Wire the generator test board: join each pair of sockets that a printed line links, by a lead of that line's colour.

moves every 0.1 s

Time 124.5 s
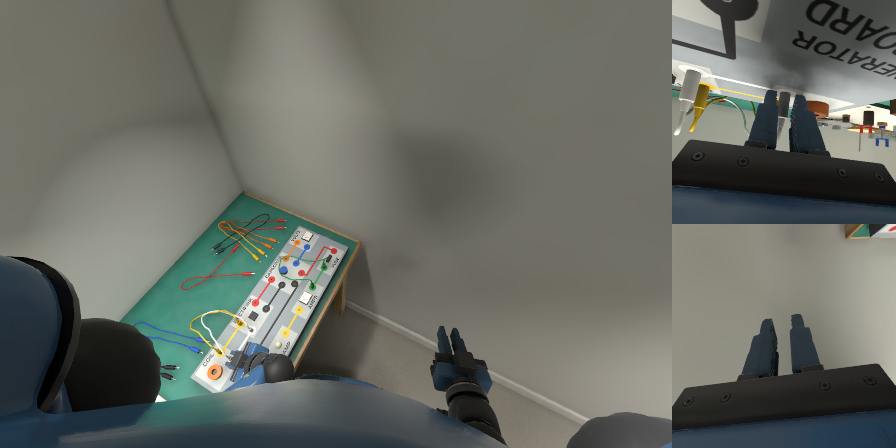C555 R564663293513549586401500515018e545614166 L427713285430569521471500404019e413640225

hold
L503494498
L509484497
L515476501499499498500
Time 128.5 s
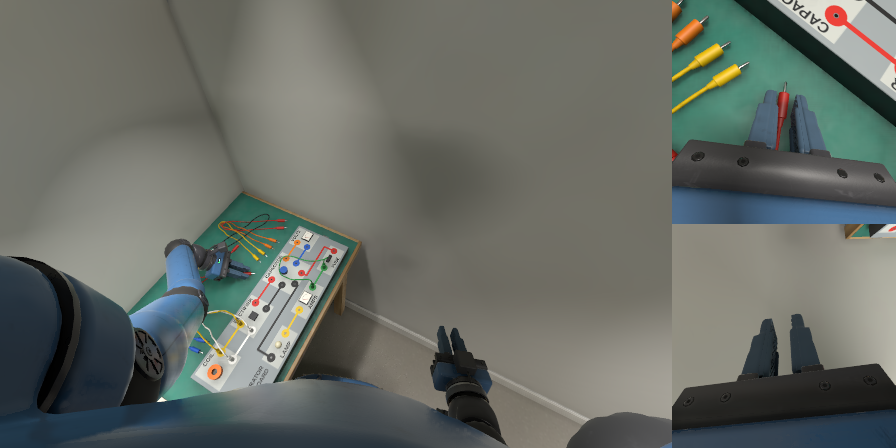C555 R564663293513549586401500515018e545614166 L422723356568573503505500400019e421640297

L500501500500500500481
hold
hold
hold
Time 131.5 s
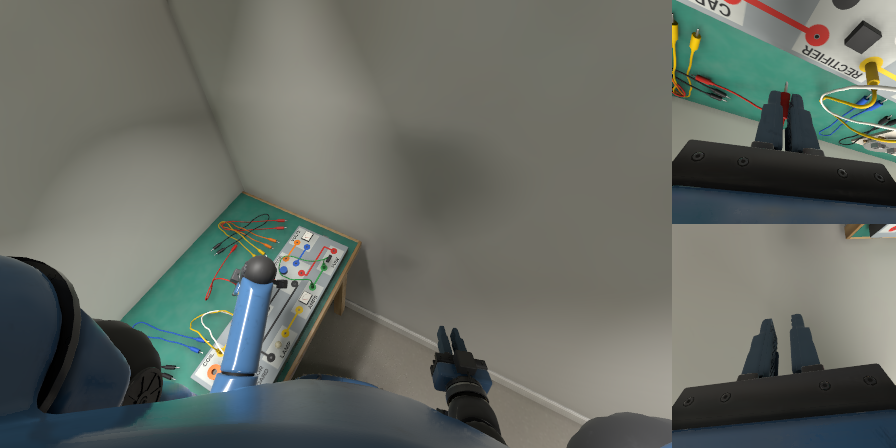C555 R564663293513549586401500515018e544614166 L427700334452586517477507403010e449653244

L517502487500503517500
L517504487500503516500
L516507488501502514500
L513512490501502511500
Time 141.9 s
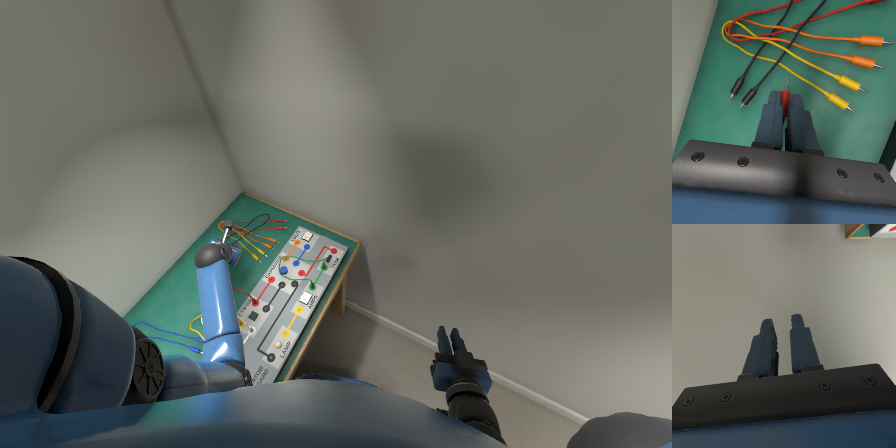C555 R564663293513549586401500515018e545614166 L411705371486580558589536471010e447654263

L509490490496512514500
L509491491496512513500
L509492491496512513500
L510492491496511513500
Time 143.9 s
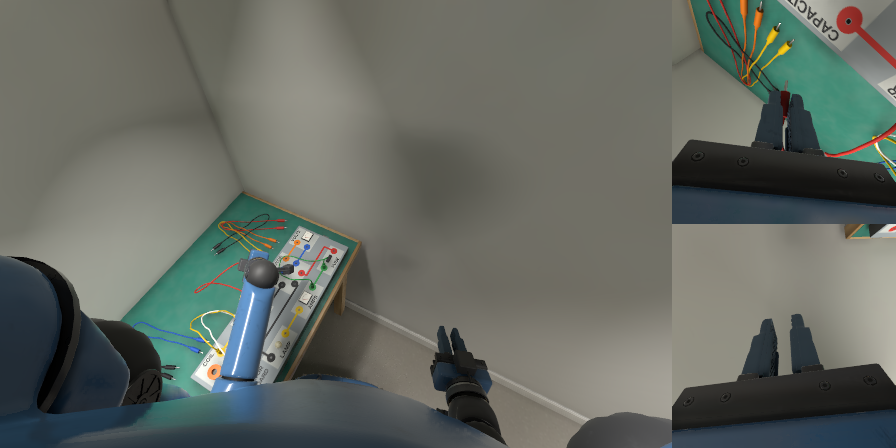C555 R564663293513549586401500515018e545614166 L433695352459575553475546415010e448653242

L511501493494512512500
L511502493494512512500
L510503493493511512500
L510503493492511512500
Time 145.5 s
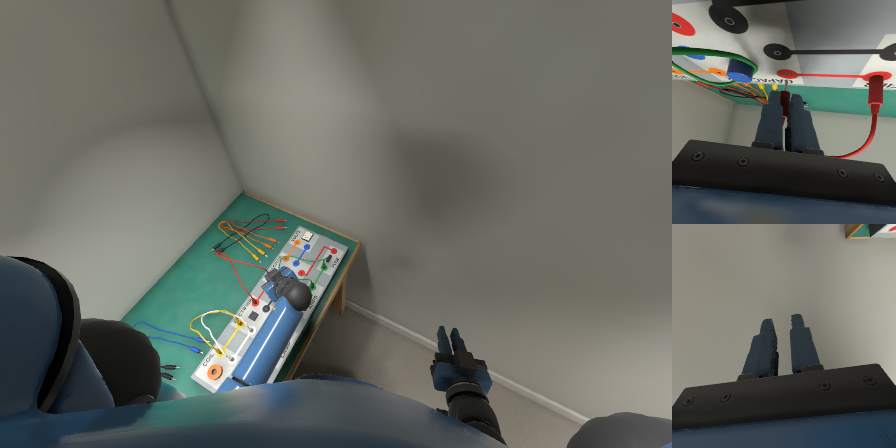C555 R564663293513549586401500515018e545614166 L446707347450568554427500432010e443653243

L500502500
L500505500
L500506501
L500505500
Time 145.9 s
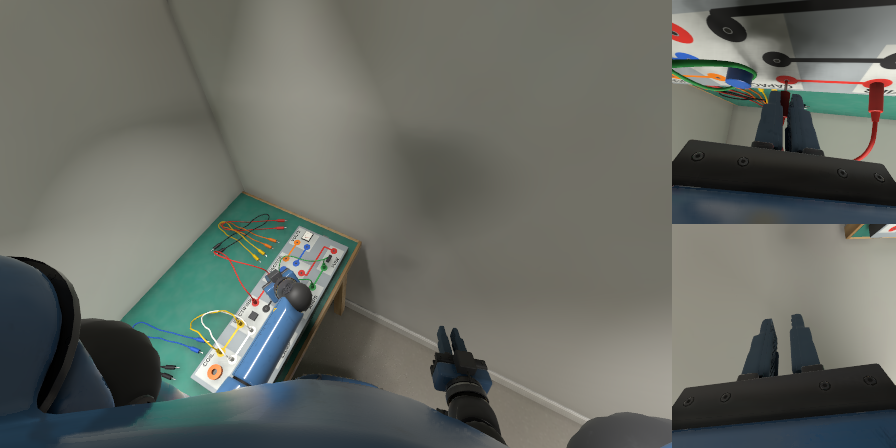C555 R564663293513549586401500515018e545614166 L446709347450568554427500432010e444653244

L500504500
L500504500
L500503500
hold
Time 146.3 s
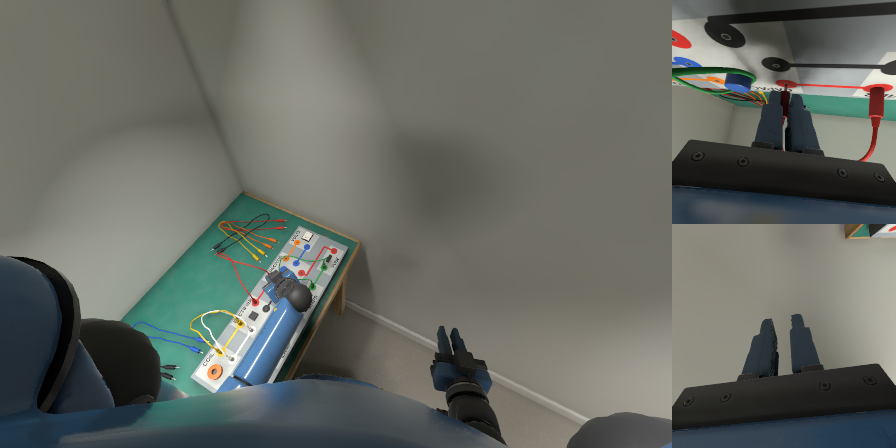C555 R564663293513549586401500515018e544614166 L446710347449567554427500432010e444653244

hold
hold
L500506500
L500511500
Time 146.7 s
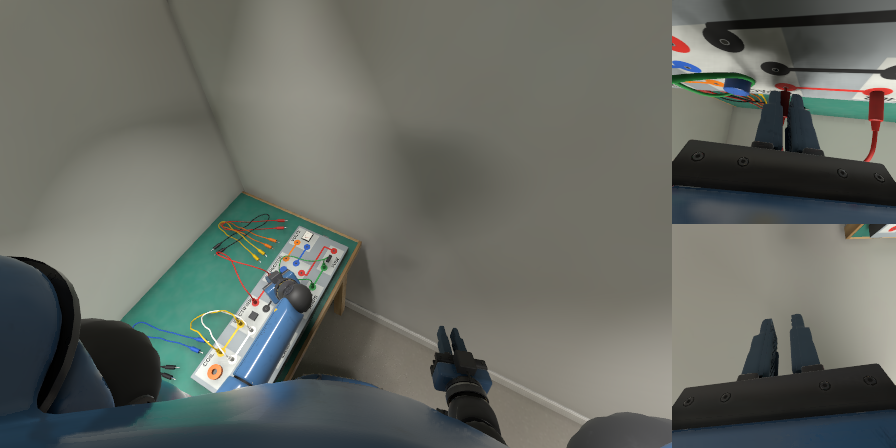C555 R564663293513549586401500515018e545614166 L446712347449567554427500431010e444653244

L500511500498500499500
L500511500497500497500
L500509500498500498500
L500508500500501500500
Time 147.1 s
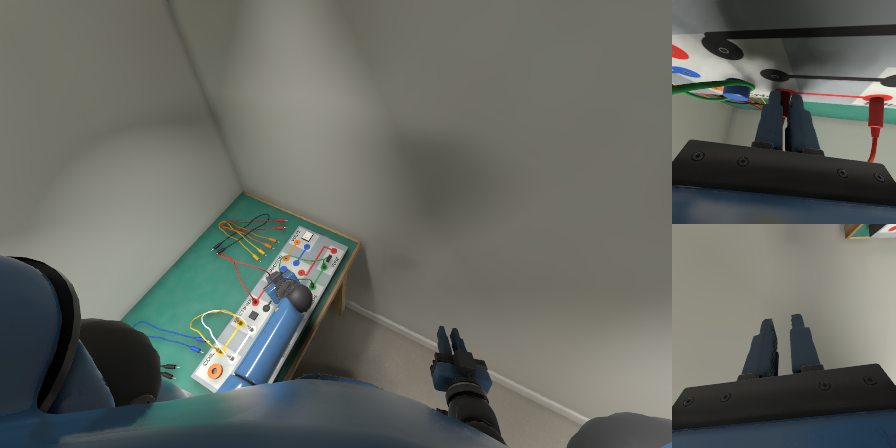C555 R564663294513548586401500515018e544615167 L446713348449567554427500431010e444653246

L500504500
L500501499498500499500
L500500499
hold
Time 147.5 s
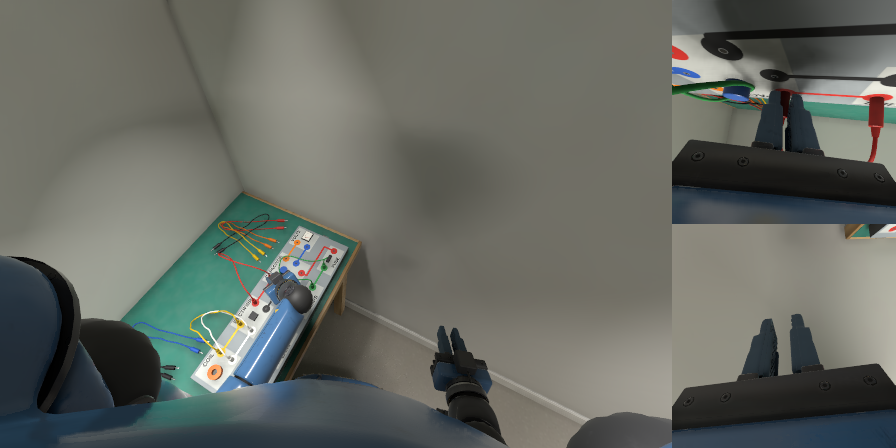C555 R564663293513549586401500515018e545614166 L446713346449567554427500431010e444653244

hold
L500500500500500500510
L500500500500500500508
hold
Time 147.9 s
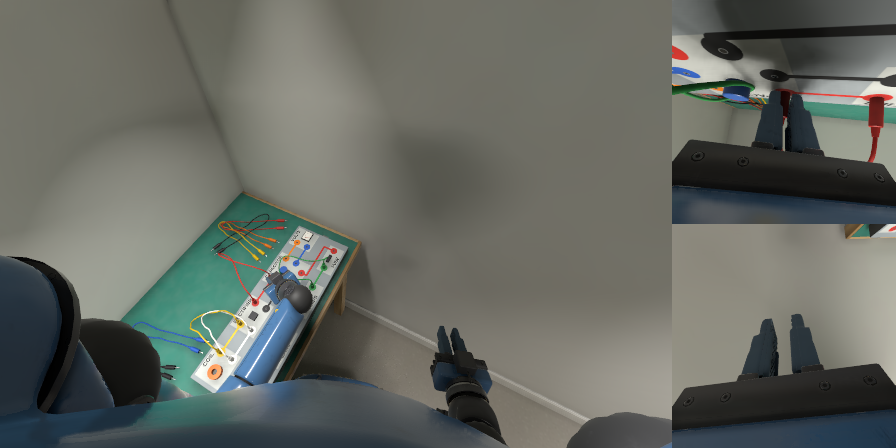C555 R564663293513549586401500515018e544614166 L446713347449567554427500431010e444653245

hold
hold
hold
L501498499
L504491495
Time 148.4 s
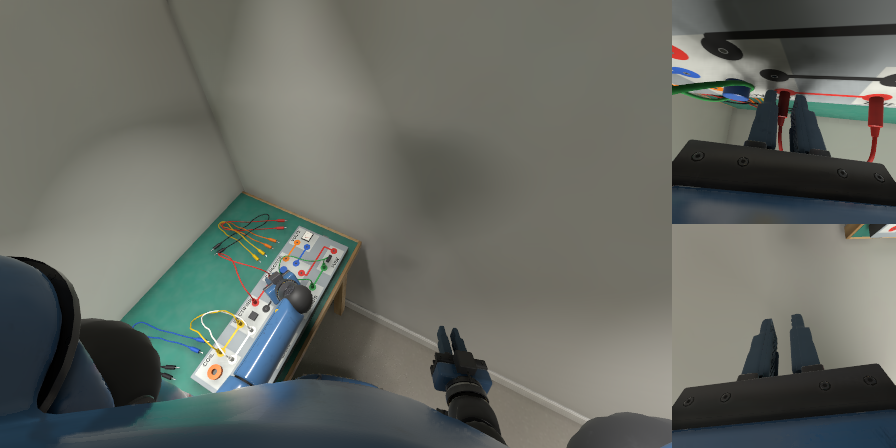C555 R564663293513549586401500515018e545614166 L446712347449567554427500431018e444653244

L507483492
L506473493497500497500
L504466496494499494500
L501464499492498492500
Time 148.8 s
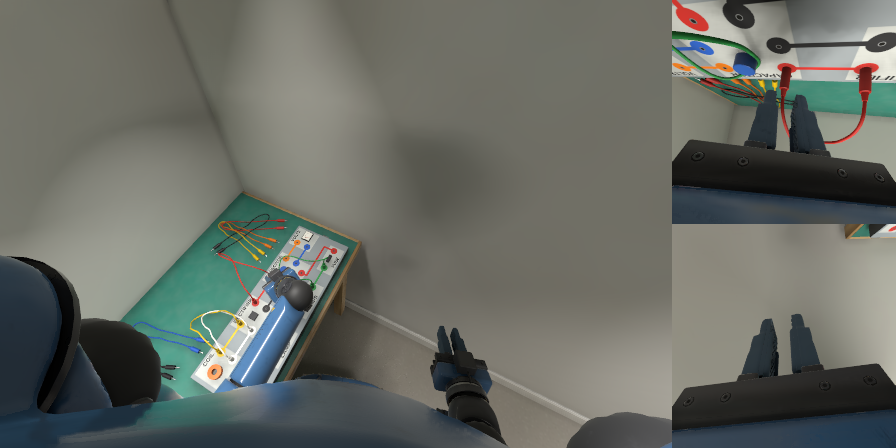C555 R564663293513549586401500515018e545614166 L449701344452572551427500431018e443653242

L499466501490498490500
L497468502488499489500
L496469502488499489500
L496470501489499489500
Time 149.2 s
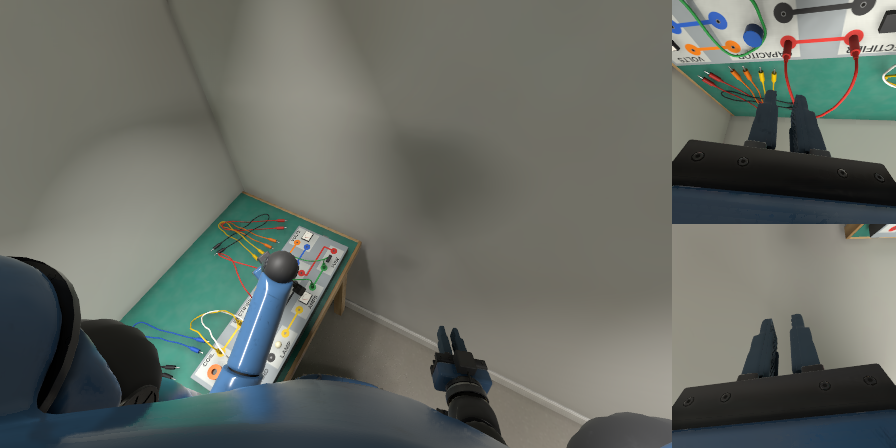C555 R564663293513549586401500515018e544614166 L448687344465586537429501430018e447654248

L497472501490499489500
L497475500491499491500
L497480500493499493500
L498489500496499496500
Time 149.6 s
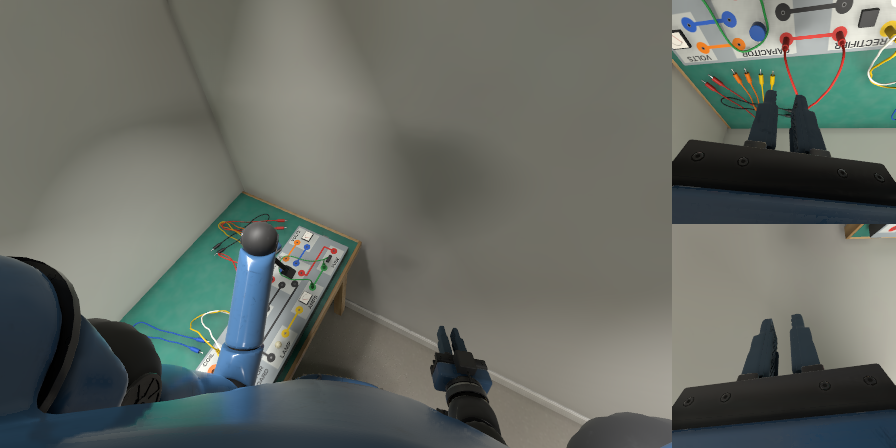C555 R564663293513549586401500515018e545614166 L447676344477594524430502429018e450654258

hold
L500500500500500500500
L500500500
hold
B505499500
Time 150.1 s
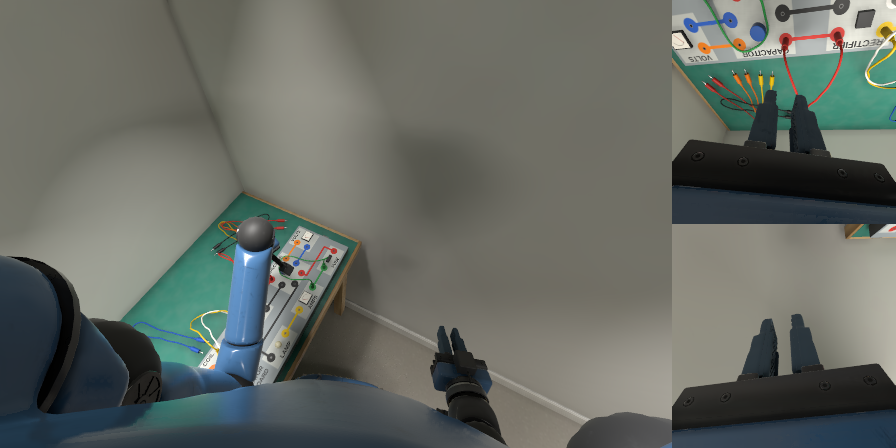C555 R564663293513549586401500515018e545614166 L446675344479595523430502429018e450654259

B513498500
B523497500
B530497500
B535496500
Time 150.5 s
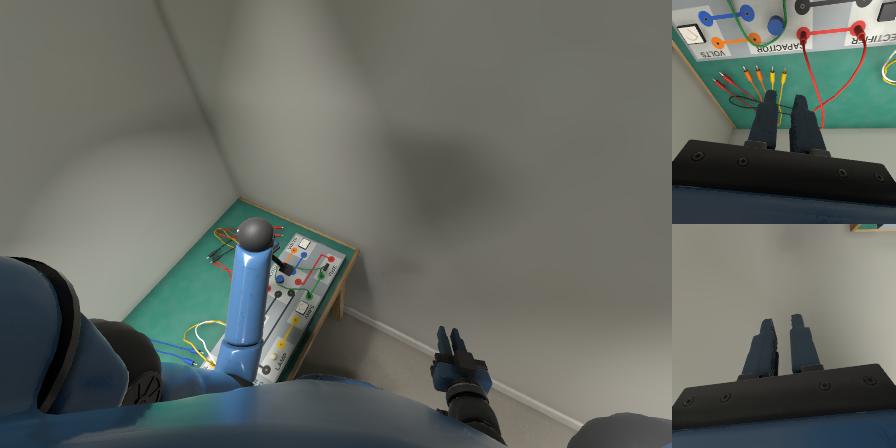C555 R564663294513548586401500515018e544614165 L446675345479595524430502429018e449654258

B537495500
B536495499
B532496499
B527497500
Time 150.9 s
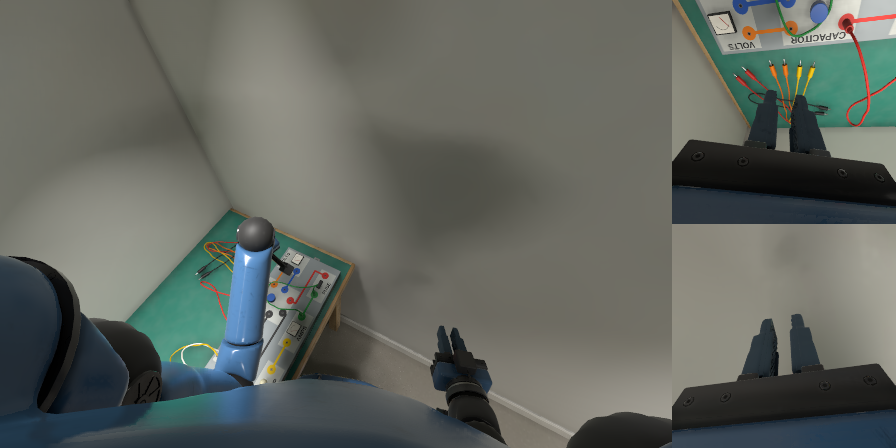C555 R564663293513549586401500515018e544614164 L446675344478595523430501429018e449654257

B520498500
B511499500
hold
hold
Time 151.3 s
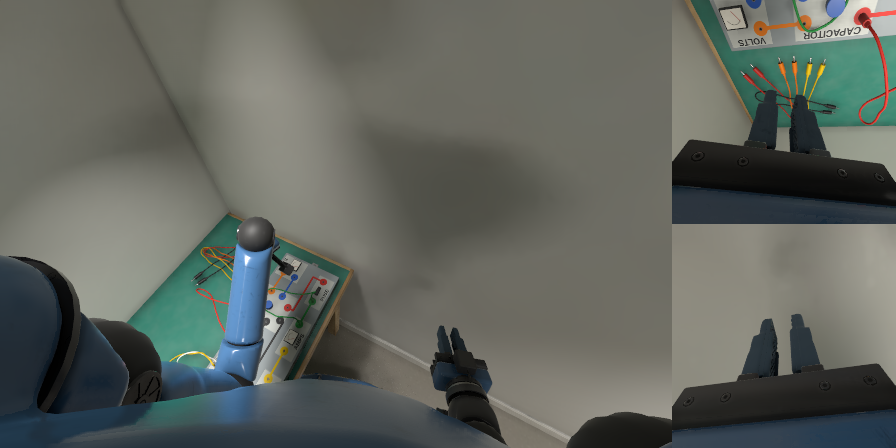C555 R564663293513549586401500515018e544614165 L446675344478595523430501429018e450654258

hold
hold
hold
hold
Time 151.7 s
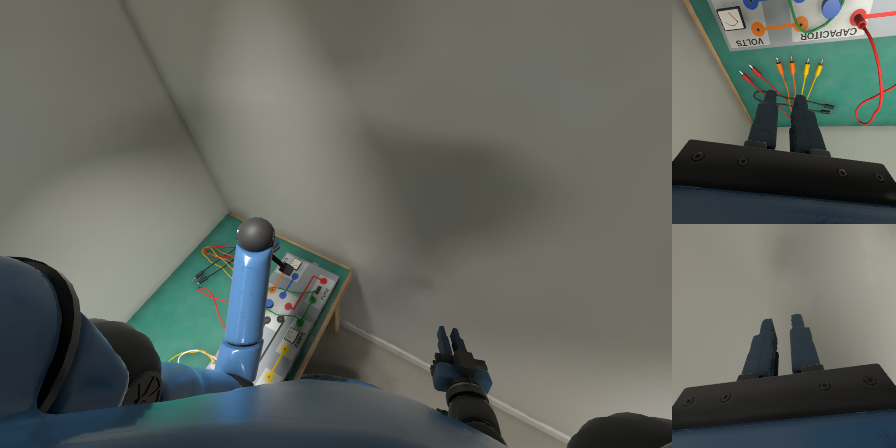C555 R564663294513549586401500515018e545614166 L446675344479595524430502429018e450654259

hold
hold
hold
hold
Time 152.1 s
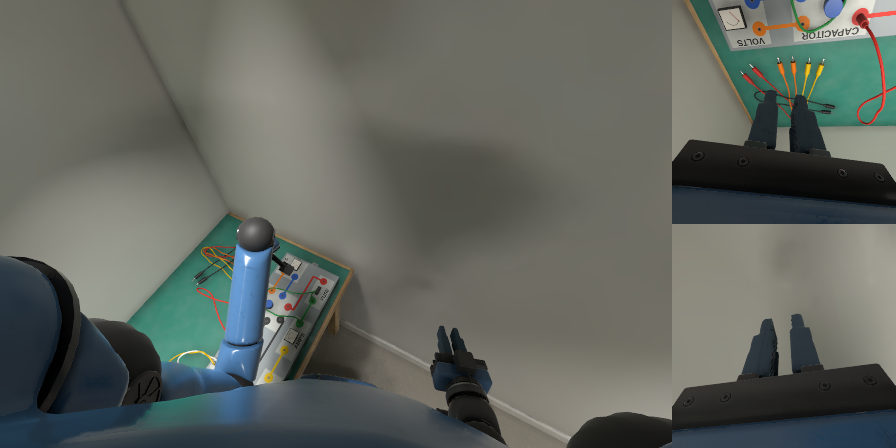C555 R564663293513549586401500515018e545614166 L446675344479595523430502429018e450654259

R500502499 L500501499
R500508500e500508500 L500508500e500508500
R500516501e500517500 L500517501e500517501
R500520501e500522500 L500521501e500521501
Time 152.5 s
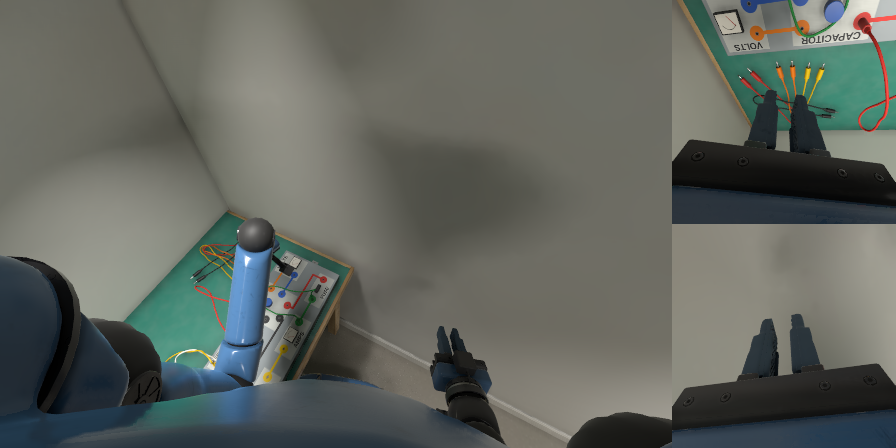C555 R564663293513549586401500515018e544613166 L446675344478595523430502429018e450653259

R500519500e500521500 L500519500e500521501
R500514500e500515500 L500513500e500516501
L500505500
hold
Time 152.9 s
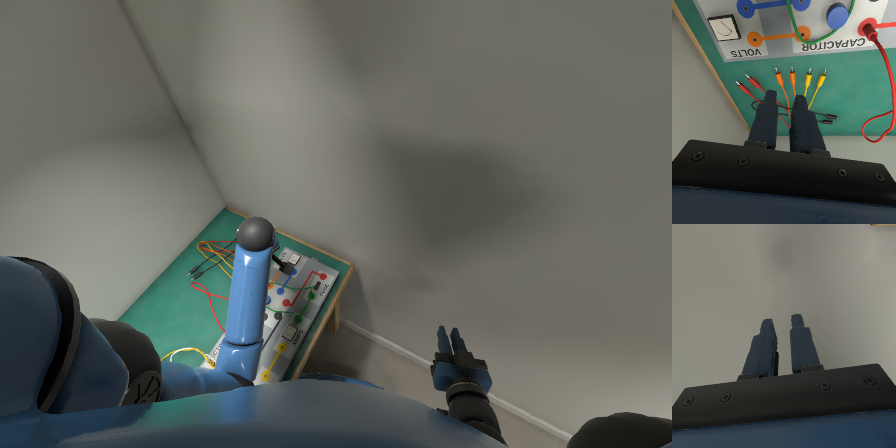C555 R564663293513549586401500515018e545615166 L446675344478595524430502429018e450654259

hold
hold
hold
L497492503501500496500
L493485507502499492500
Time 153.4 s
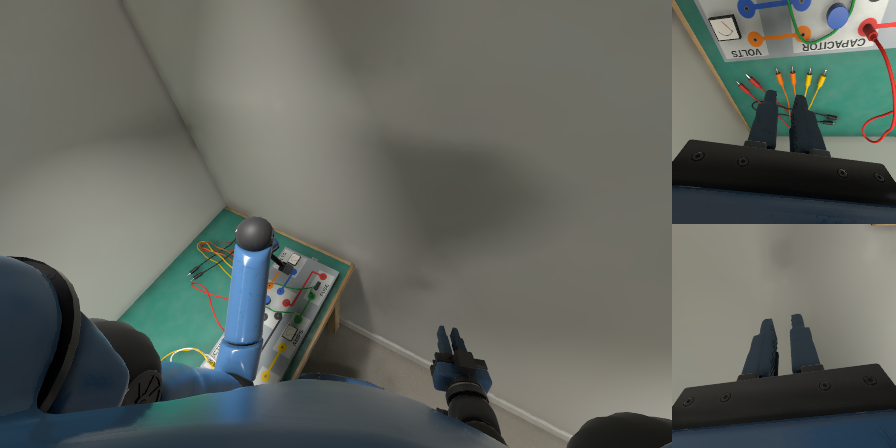C555 R564663293513549586401500515018e544615166 L446674345481595524430504429018e450654260

L490485510502498488500
L488490512501498485500
L486499514499497484500
L485509514497496484500
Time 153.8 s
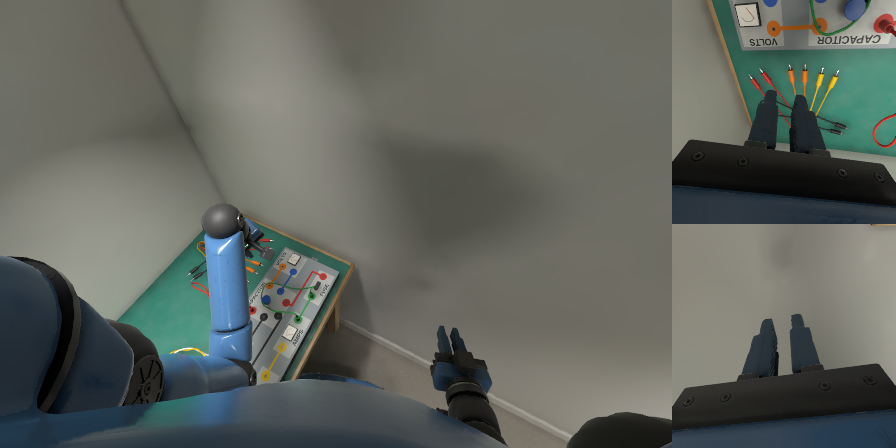C555 R564663294513549586401500515018e545615166 L441670350500597525435519426018e448654267

L486518512495496484500
L487524510492496485500
L487528509490496487500
L488530508489497488500
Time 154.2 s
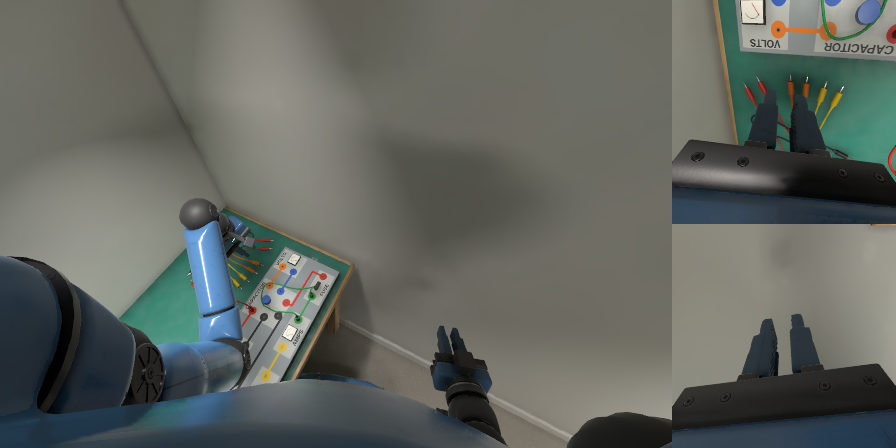C555 R564663293513549586401500515018e545615166 L434680355522597514445524420018e444652275

L488530506488497488500
L488530505487497488500
L488528505487498489500
L489527504486499490500
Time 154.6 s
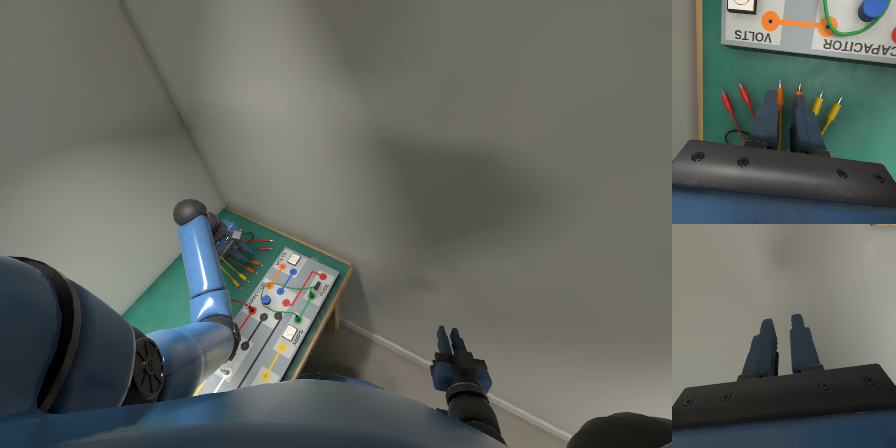C555 R564663293513549586401500515018e545615166 L429693357539592497452518414018e437649286

L490524502486499491500
L490522500486500492500
L491518499487500492500
L492515498489500493500
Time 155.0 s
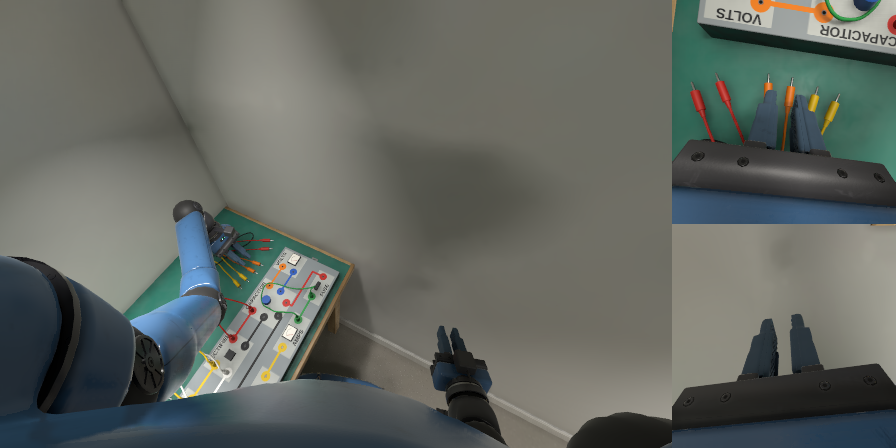C555 R564663293513549586401500515018e545615166 L425703358552583478454505411018e429641299

L495511497492501495500
L497507497495501497500
L498504498497500499500
hold
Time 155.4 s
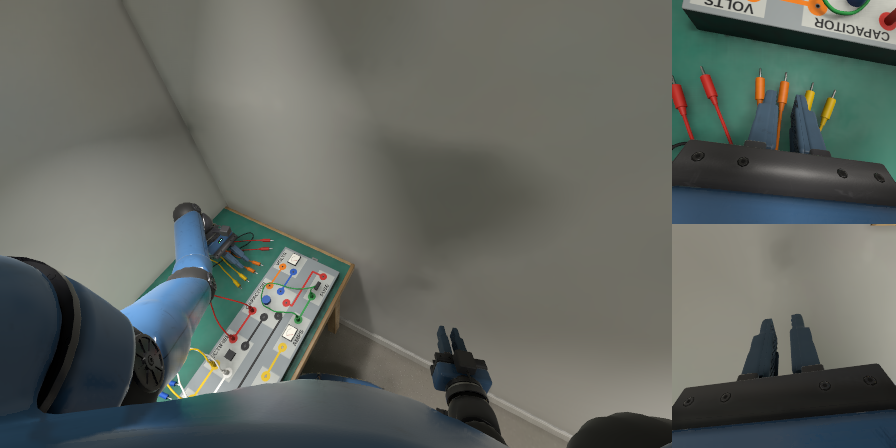C555 R564663293513549586401500515018e545615166 L423706357556577471454500411018e425635306

hold
L505505497499500497500
L509511495498499495500
L509513495498499496500
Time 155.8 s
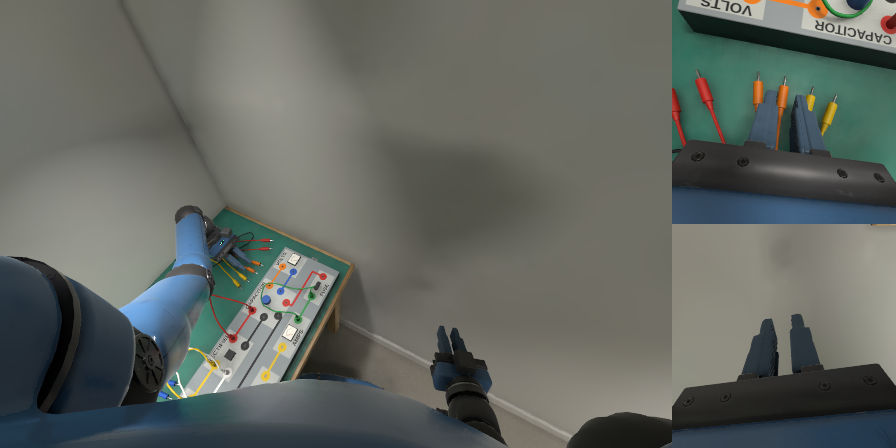C555 R564663294513549586401500515018e545615166 L425709356559575470454500411018e424634308

L507512496499500498500
L505508497
L503505498
L502502499
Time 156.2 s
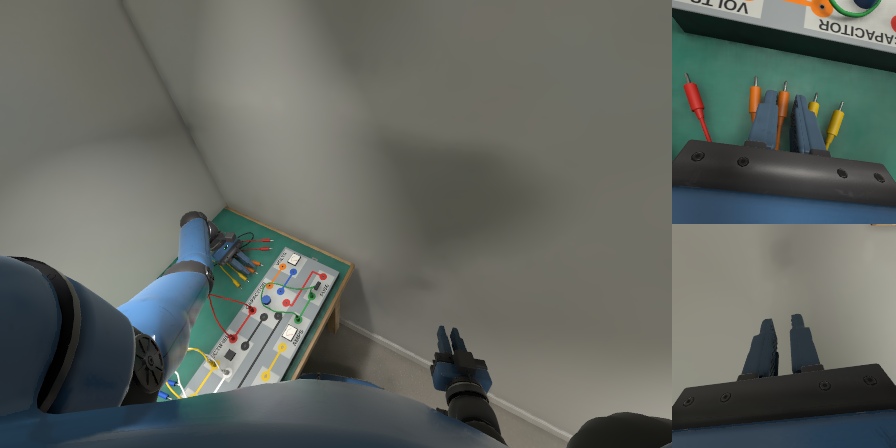C555 R564663293513549586401500515018e545615166 L427713354560573469454500411018e424633309

hold
L500500500500500500482
hold
hold
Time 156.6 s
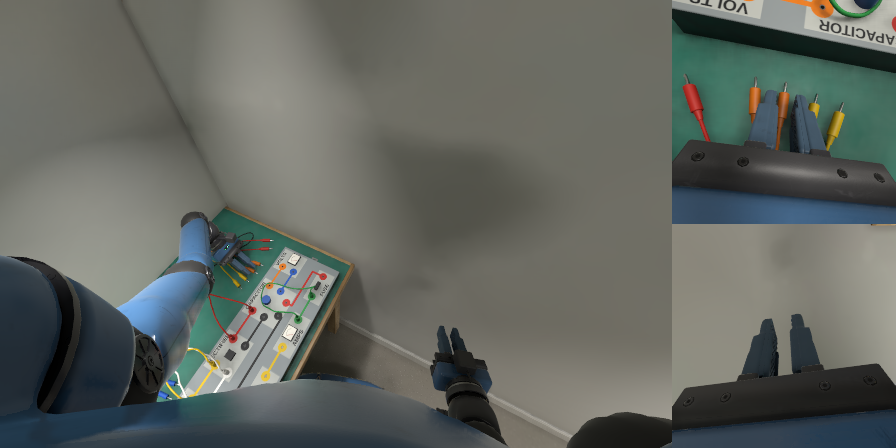C555 R564663293513549586401500515018e545615166 L428713354560573469454500411018e424633309

hold
hold
hold
hold
hold
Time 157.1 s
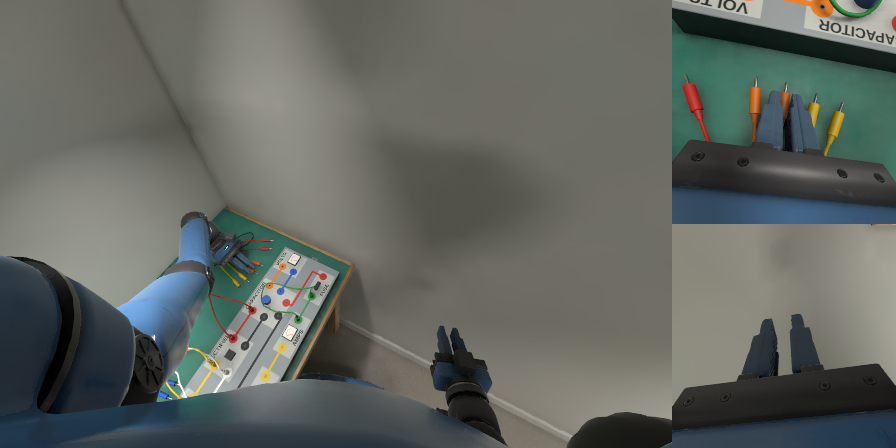C555 R564663293513549586401500515018e545615166 L428713354560573469454500411010e424633309

L499491501501500501500
L497481503502500502500
R500500499 L496477504507500504500
L497476506512499506500
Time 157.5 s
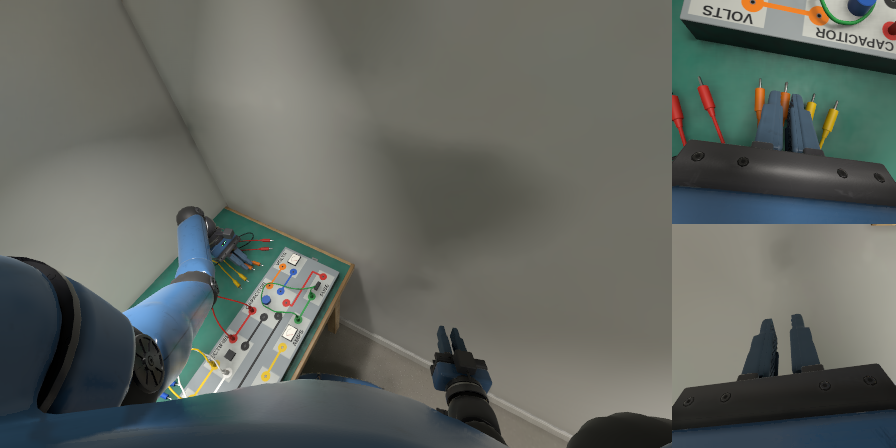C555 R564663293513549586401500515018e545614166 L426706356558577473454503411010e427638303

L499477505515500508500
L500479504516501508500
L501479501516502508500
L502478499516503509500
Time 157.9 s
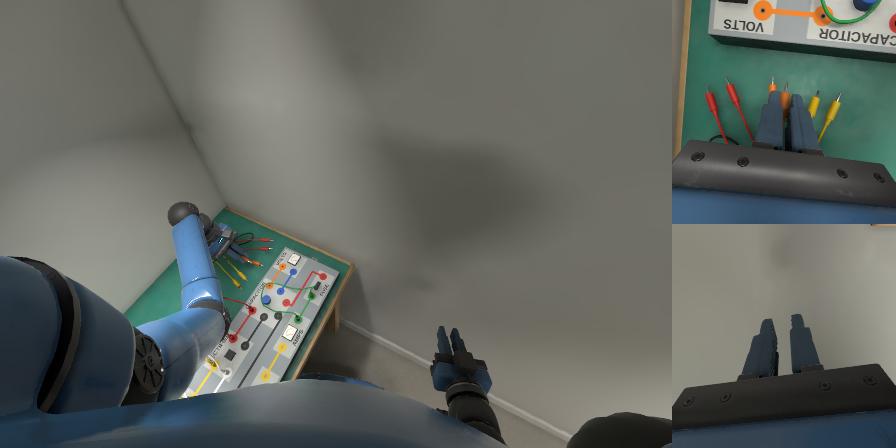C555 R564663293513549586401500515018e545614166 L426697357547588492452518414010e433646290

L503477497516504510500
L504477496515505510500
L504477495514505510500
L504478494514505511500
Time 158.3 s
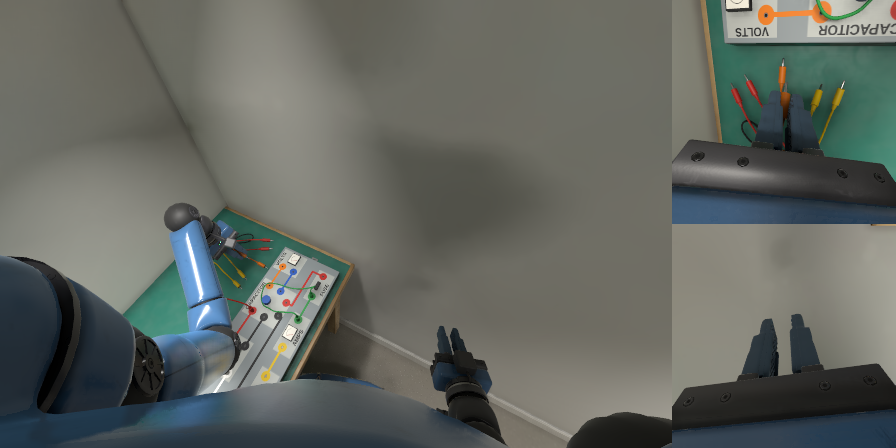C555 R564663293513549586401500515018e545614166 L427686356532594511443529423010e440651278

L505479493514505512500
L505479493513506512500
L505480493513506512500
L505482492512506513500
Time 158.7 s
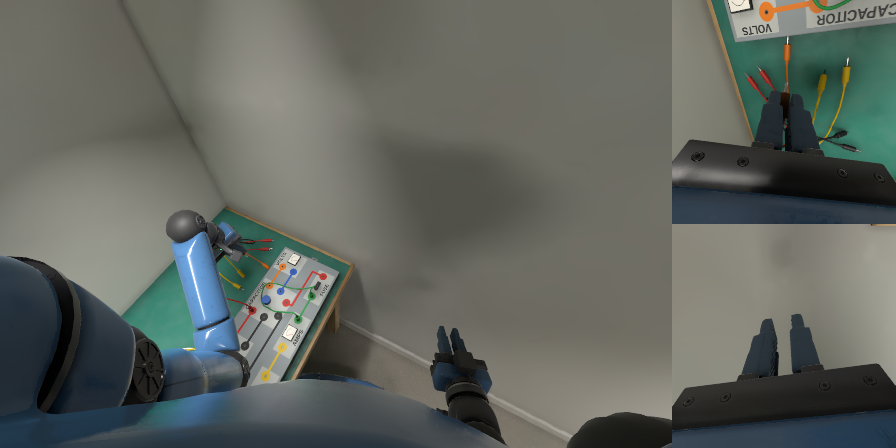C555 R564663293513549586401500515018e545614166 L429677353516594529431532435010e446654267

L506484491512506513500
L507485491512506514500
L508488490511505514500
L510492489510505514500
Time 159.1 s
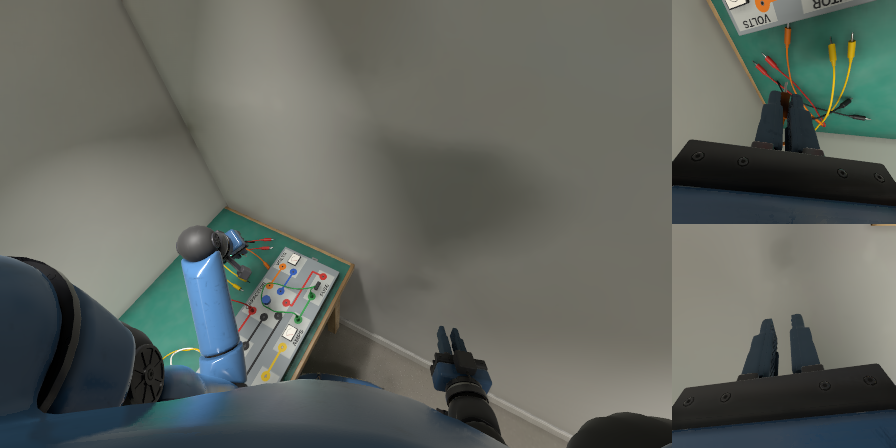C555 R564663293513549586401500515018e545614166 L433671348500590544419526447010e451654253

L513499488510506515500
L515505487510506515500
L518515485510506515500
L521524483510506515500
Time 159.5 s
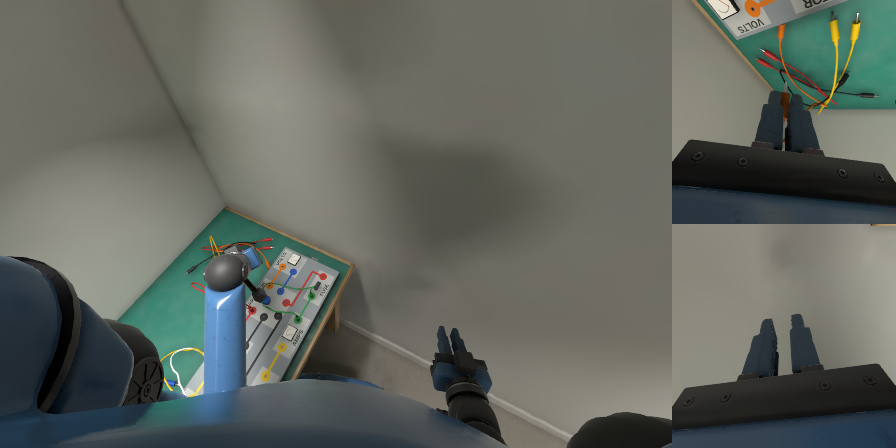C555 R564663293513549586401500515018e545614166 L439673343484580557411513457010e450651233

L521533482510507513500
L519538482509507511500
L514538485506506508500
L509533490504504506500
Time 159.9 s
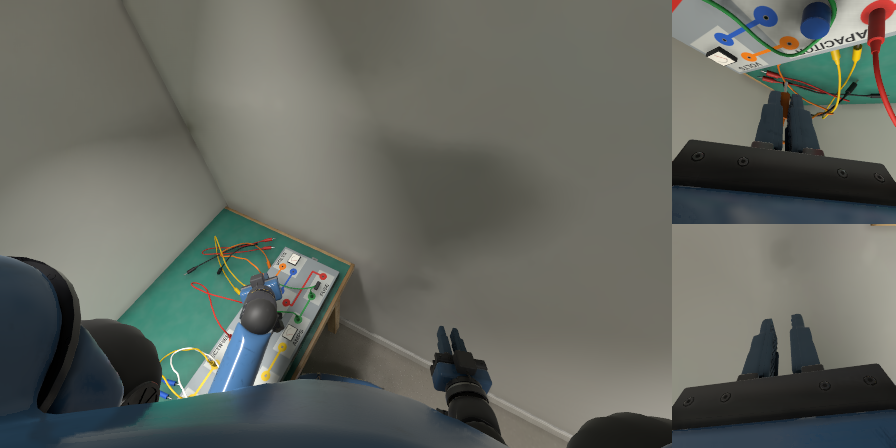C555 R564663293513549586401500515018e545614166 L447689336477569569406502467010e438645218

L505527496502502503500
L502521499
L500511500
hold
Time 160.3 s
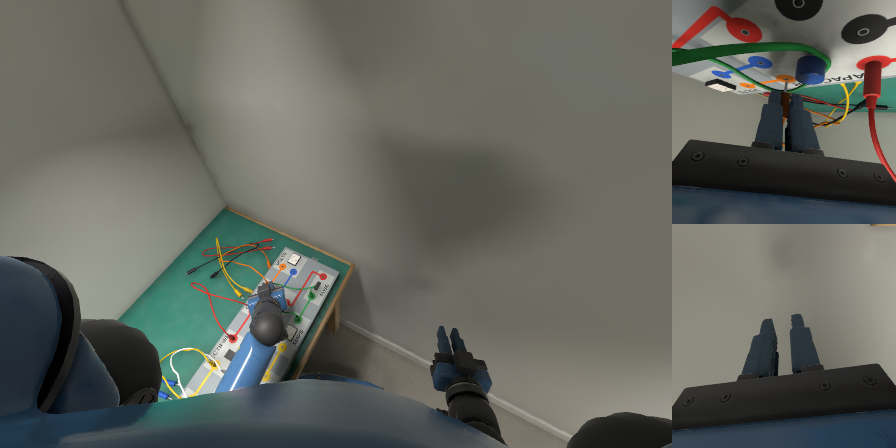C555 R564663293513549586401500515018e545614166 L449698334477567571405500469010e436645218

hold
hold
hold
L500503500
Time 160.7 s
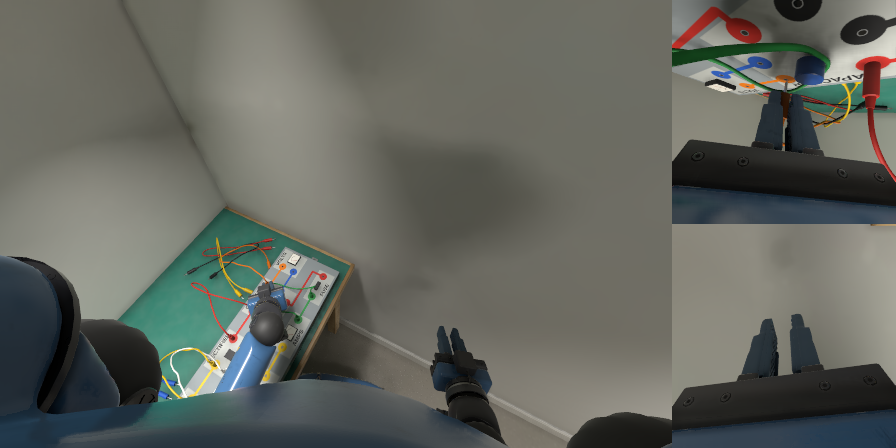C555 R564663293513549586401500515018e545614166 L449698334477567570405500469010e436645218

L499505501
L499504503
L499501506
L498500507
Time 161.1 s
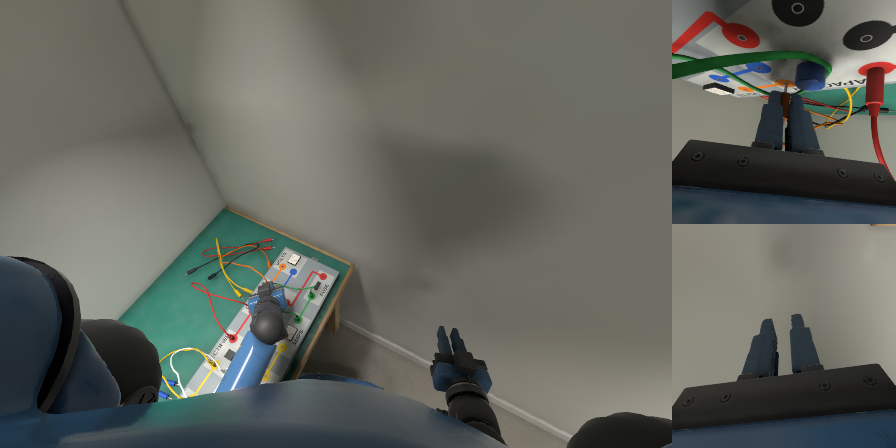C555 R564663293513549586401500515018e545614166 L448699336477567570405500469010e437645219

L498500506
L499501503
L500502501
L500503500
